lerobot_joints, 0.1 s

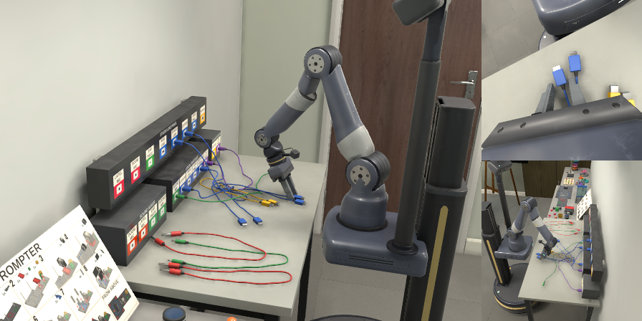R joints 21 35 106 -6 67 171, 306 -118 15, -46 7 -88, 15 99 0, 30. Torso joints 422. Base. Camera 92 1609 758, 21 -92 -34, -97 -24 3
{"j1.pos": 20.9, "j2.pos": 35.0, "j3.pos": 105.9, "j4.pos": -6.3, "j5.pos": 66.5, "j6.pos": 171.4, "grip.pos": 27, "t1.pos": 421.9, "forward.pos": 0.0, "left.pos": 0.0, "turn_left.pos": 0.0}

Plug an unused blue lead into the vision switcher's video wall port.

{"j1.pos": 20.8, "j2.pos": 34.6, "j3.pos": 106.8, "j4.pos": -6.3, "j5.pos": 66.1, "j6.pos": 171.5, "grip.pos": 27, "t1.pos": 421.9, "forward.pos": 0.0, "left.pos": 0.0, "turn_left.pos": 0.0}
